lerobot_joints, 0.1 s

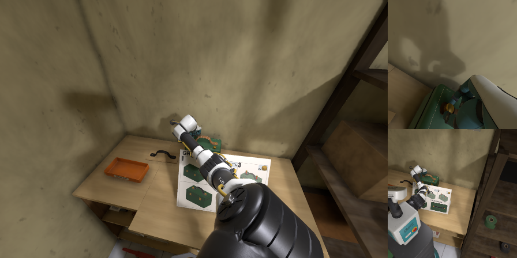R joints 31 38 54 2 -67 55, 474 -660 945, 0 0 -100, 33 -94 0, 5, tips 16 33 124, 15 61 125, 6 44 69, -10 40 61, -21 40 55. Torso joints 451. Base. Head -54 37. Camera 43 -77 1568, 46 -65 -60, -81 -58 0
{"j1.pos": 30.6, "j2.pos": 38.3, "j3.pos": 53.8, "j4.pos": 2.5, "j5.pos": -67.3, "j6.pos": 55.1, "grip.pos": 5, "thumb_x.pos": 15.9, "thumb_y.pos": 32.7, "thumb_z.pos": 124.0, "index_x.pos": 15.5, "index_y.pos": 60.9, "index_z.pos": 125.3, "middle_x.pos": 6.3, "middle_y.pos": 43.8, "middle_z.pos": 68.9, "ring_x.pos": -9.7, "ring_y.pos": 40.5, "ring_z.pos": 61.2, "little_x.pos": -21.0, "little_y.pos": 40.1, "little_z.pos": 55.3, "t1.pos": 451.3, "forward.pos": 0.0, "left.pos": 0.0, "turn_left.pos": 0.0, "pan.pos": -54.5, "tilt.pos": 36.7}

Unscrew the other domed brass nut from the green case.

{"j1.pos": 23.5, "j2.pos": 44.7, "j3.pos": 60.6, "j4.pos": 22.6, "j5.pos": -58.4, "j6.pos": 29.7, "grip.pos": 0, "thumb_x.pos": 15.9, "thumb_y.pos": 46.3, "thumb_z.pos": 119.4, "index_x.pos": 17.6, "index_y.pos": 48.0, "index_z.pos": 120.7, "middle_x.pos": 6.3, "middle_y.pos": 43.8, "middle_z.pos": 66.5, "ring_x.pos": -9.7, "ring_y.pos": 40.5, "ring_z.pos": 58.5, "little_x.pos": -21.0, "little_y.pos": 40.6, "little_z.pos": 53.5, "t1.pos": 451.4, "forward.pos": 0.1, "left.pos": 0.0, "turn_left.pos": 0.0, "pan.pos": -54.5, "tilt.pos": 36.7}
